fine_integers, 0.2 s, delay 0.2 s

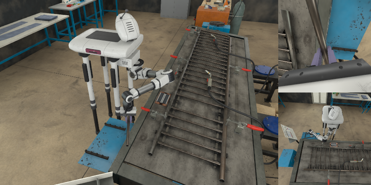R 350 -452 185, -1 -1 -100, -94 -35 1, 19. Base. Camera 822 -1481 1248, -29 76 -58, 94 35 -1
34994,-45155,18523,25779,-17819,-11,1949,0,0,0

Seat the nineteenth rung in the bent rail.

43726,-39590,18617,27292,-15509,-222,49,-4,2,-3
